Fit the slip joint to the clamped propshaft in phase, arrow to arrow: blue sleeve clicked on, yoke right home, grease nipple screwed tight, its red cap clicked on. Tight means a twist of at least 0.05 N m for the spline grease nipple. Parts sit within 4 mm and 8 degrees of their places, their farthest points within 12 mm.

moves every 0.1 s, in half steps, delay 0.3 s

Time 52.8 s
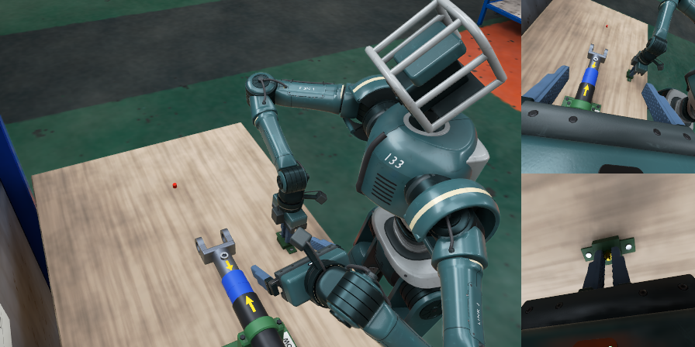C541 R523749471501600500542499409012e504675540 L513667387462552576587492548110e587691339

R498422499500498500500
R498406499500494500500
R495402496501494498500e509444503
R482406484501494498500e508446494
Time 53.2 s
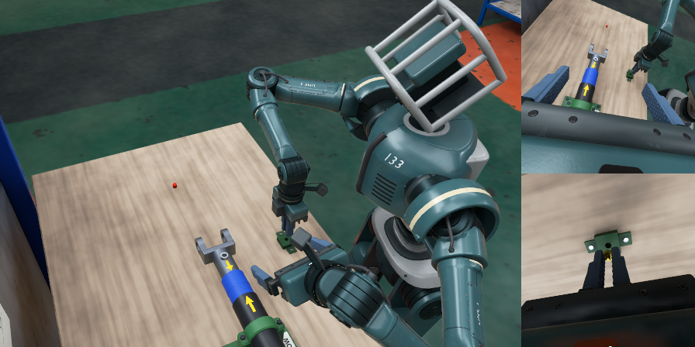C541 R523738471501600499542499409012e504668542 L513667387462552576587492548110e587691339

R468412470500494500500
R450432454502494501500
R435452441502494501500
R427472434500494500500
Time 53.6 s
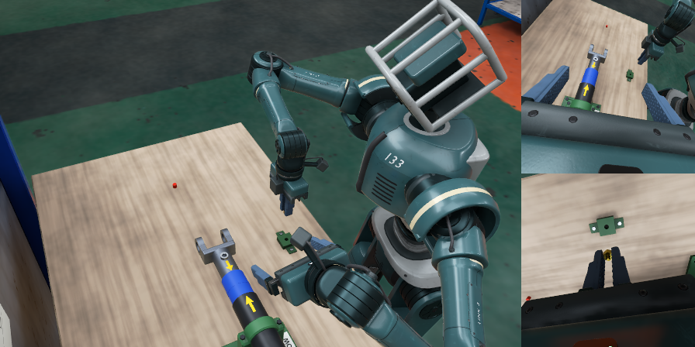C541 R519717468501600499547499412012e506657541 L513667387462552576587492548110e587691339

R423488433499494502500
R423498433499494502500
R424502431499494502500
R424506431
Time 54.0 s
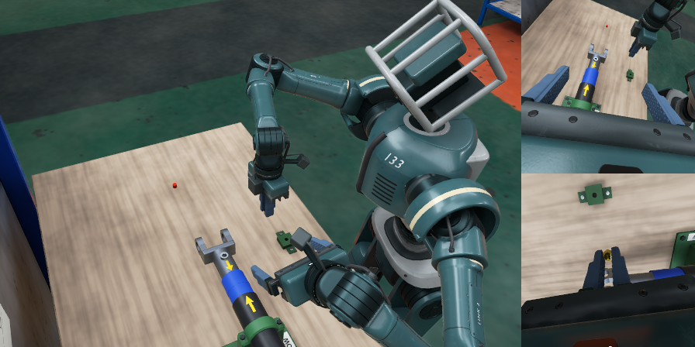C541 R504709454501600500551499414012e505656528 L513667387462553576587492549110e587691339

R425508433501496503500
R433510442499494502500
R446514453499496502500
R466522470
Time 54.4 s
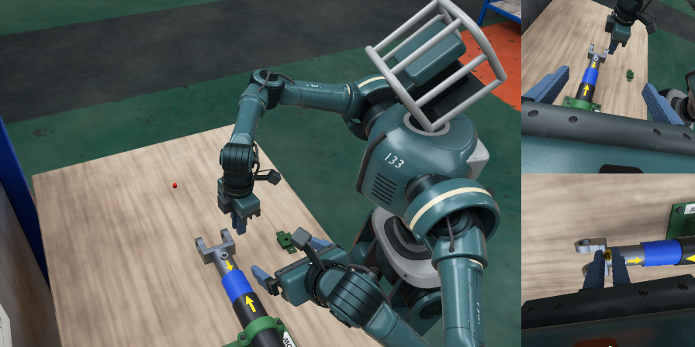C541 R487709438501600500554499416012e506659509 L513667387462553576587492549110e587691339

R485526487
R494520498
hold
hold
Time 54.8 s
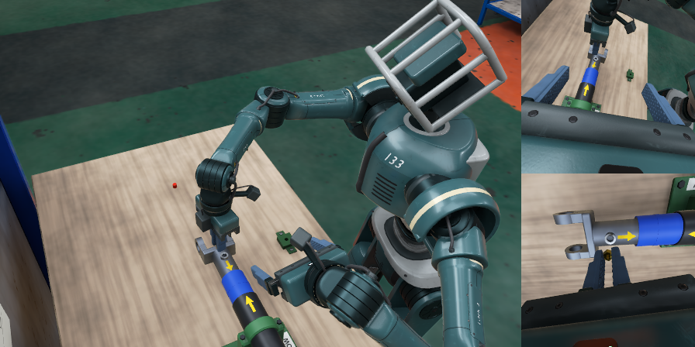C541 R479713431501600500556499417012e509662499 L513667387462552576587492549110e587691339

hold
R508506501498498499500
R514512502
R516516503496498499500
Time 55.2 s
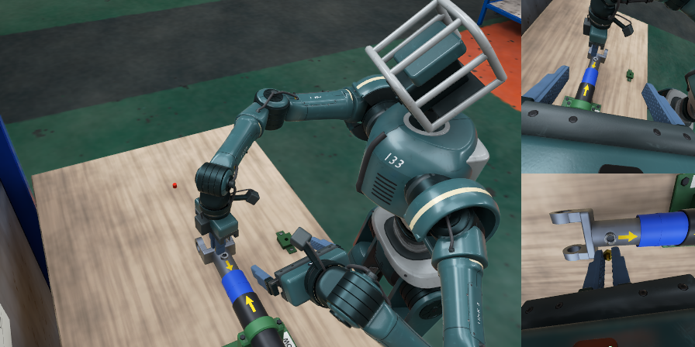C541 R479714431500600500556500417012e508663499 L513667387462552576587492548110e587691339

R514516502497498497500
R508512501499498497500
R504508499
R500506500
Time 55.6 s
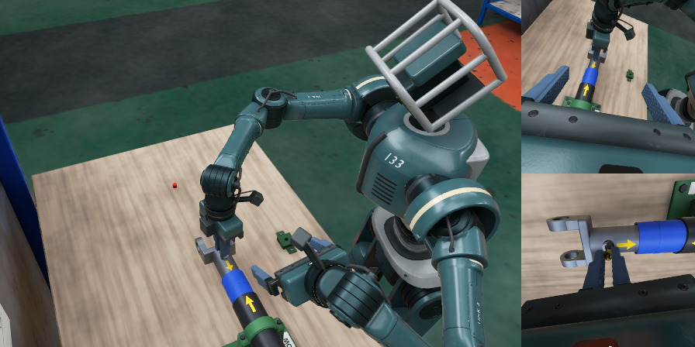C541 R482717432502600497557497418012e507664503 L513667387462552576587492548110e587691339

R500506500500504500500
R500504500500522500500
R500504500500546500500
R500504500500574500500
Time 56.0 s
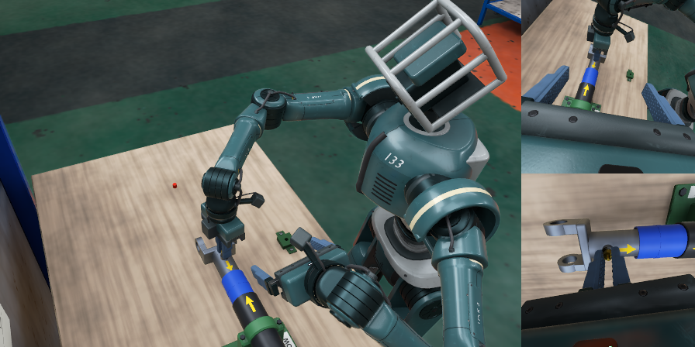C541 R482719432502600497557497418012e507665503 L513667387462552576587492548110e587691339

R500504500501594498500e503488499
R500504500501604498500
R500504500501606498500
R500502500501606498500
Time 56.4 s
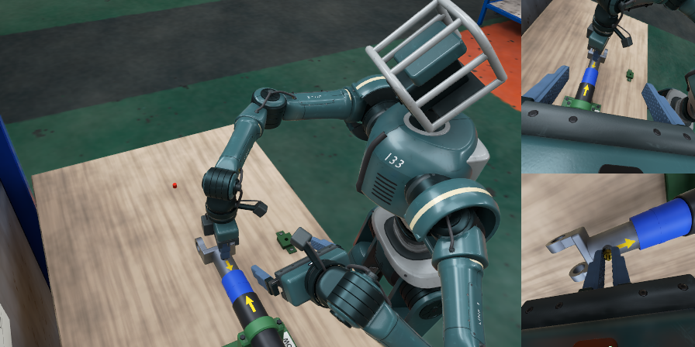C541 R482719432502600497509497400012e507664503 L513667387462552576587492549110e587691339

R500502500501606498500
R500502500501606498500
R500502500501604498500
R500502500501604498500
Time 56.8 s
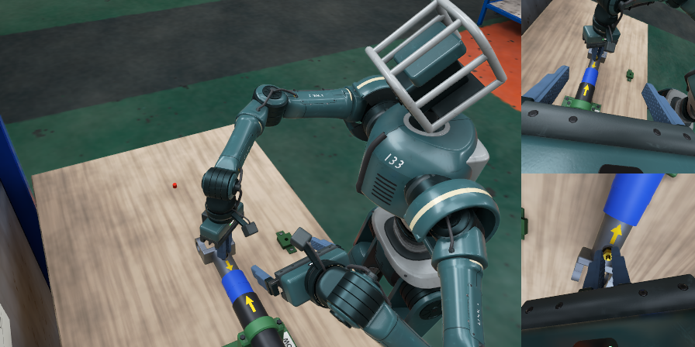C541 R482719432502600497434499425012e507662503 L513667387462552576587492549110e587691339

R499502502501606498500
R499502502503604499500
R499502502503606499500e505484497
R500502500500604500500
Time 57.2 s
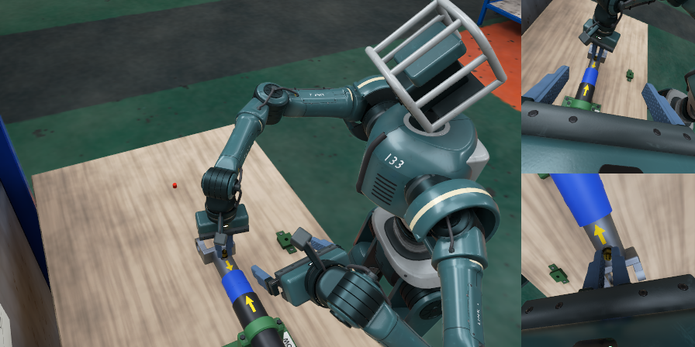C541 R482719431502600497400502494012e508660503 L513667387462552576587492548110e587691339

R500502500502604501500
R499502502501604498500
R499502502501606498500
R499502502501606498500
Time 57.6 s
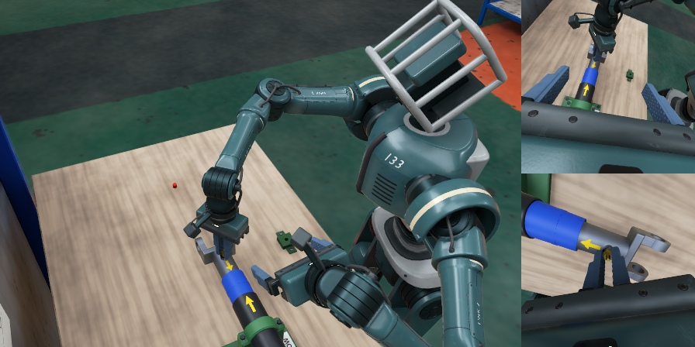C541 R482719431501600497426503567012e509657502 L513667387462552576587492548110e587691339

R500502500501604498500
R500502500503604499500
R500502500503606499500e509482490
R499502502501604498500
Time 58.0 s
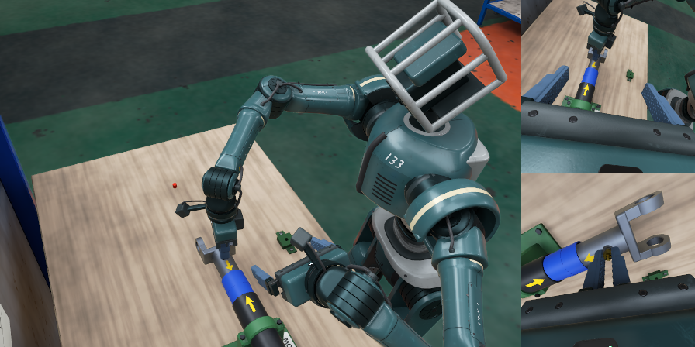C541 R482719431502600497497503600012e509655502 L513667387462552576587492548110e587691339

R499502502501604498500
R499502502503604499500
R500502500503604499500
R500502500501606498500
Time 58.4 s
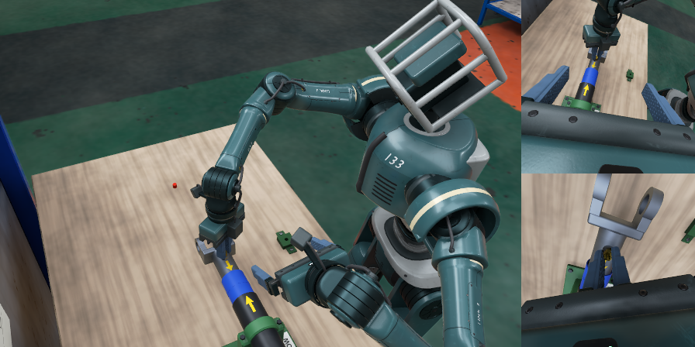C541 R482719432502600497570501572012e511652500 L513667387462552576587492549110e587691339

R499502502500598500500
R499502502502560501500
R499502502502520501500
hold
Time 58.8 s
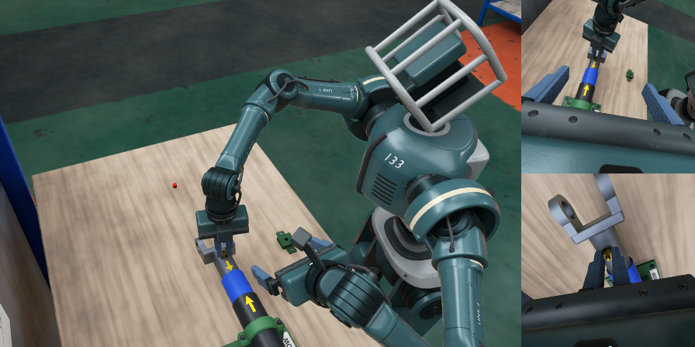C541 R482719431502600497600498502012e513649499 L513667387462552576587492549110e587691339

hold
R499502502500476500510
R500502500500448500509
R500500500500420500500
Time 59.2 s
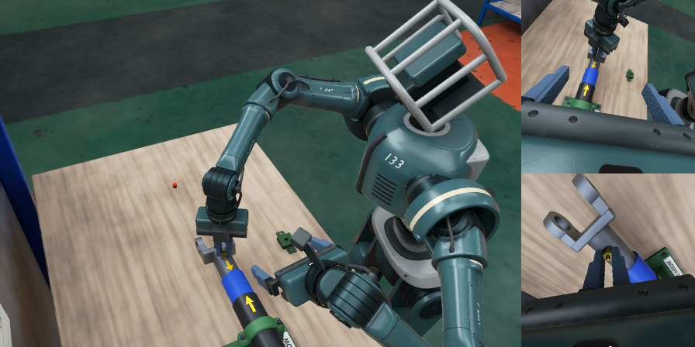C541 R482719431501600497600498492012e513648498 L513667387462552576587492548110e587691339

R500498500499400502500
R498500499497392501500
R500500500500390500500
R500500500499390502500
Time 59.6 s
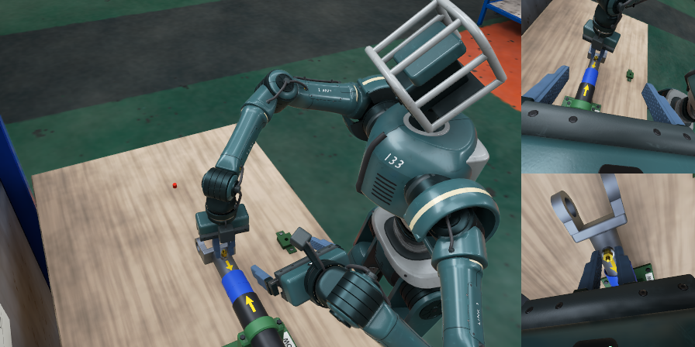C541 R482719432501600497589500547021e511651500 L513667387462552576587492548110e587691339

R501500498499392502500
R500500500500392500500
R501500498500390500500
R500500500497390501500
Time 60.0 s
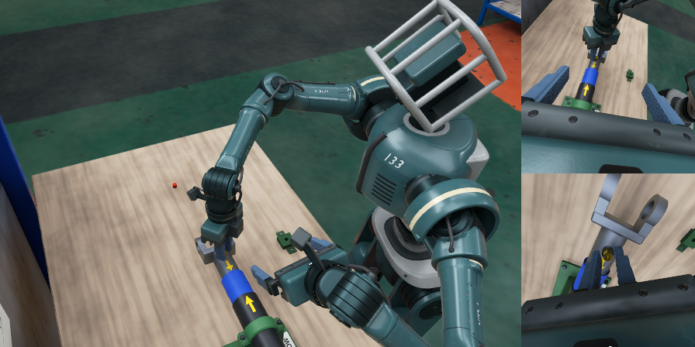C541 R482719432501600497525502597021e510654501 L513667387462552576587492548110e587691339

R500500500497390501500e496506505
R500500500499390502500
R500500500499390502500
R500500500500390500500
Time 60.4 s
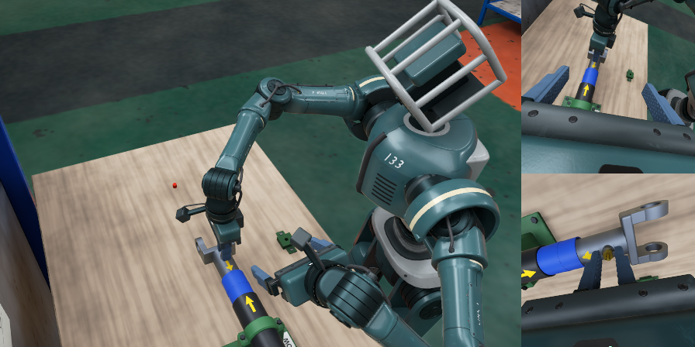C541 R482719432502600497445504583021e509657502 L513667387462552576587492548110e587691339

R500500500500392500500
R501500498499390502500
R500500500499390502500
R500500500498390499500
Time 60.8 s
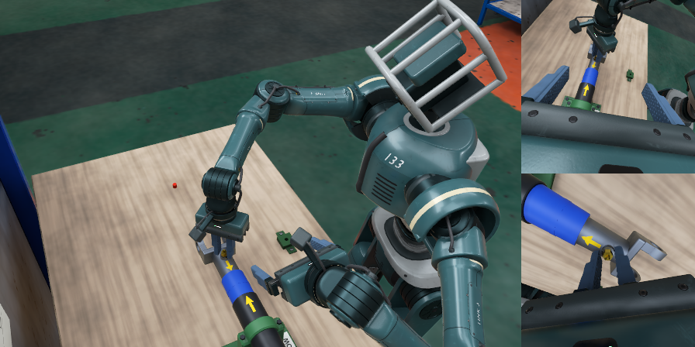C541 R482719432502600497401502514021e508660502 L513667387462552576587492548110e587691339

R500500500498390499500
R500500500499392502500
R500502500499390502500
R500500500499390502500
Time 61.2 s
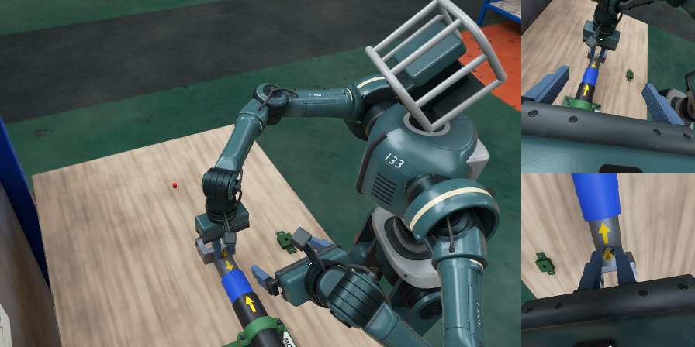C541 R482719432502600497423500436021e507662503 L513667387462552576587492549110e587691339

R500500500499394502500
R500500500500406500500
R500500500500422500493
R500500500500442500500
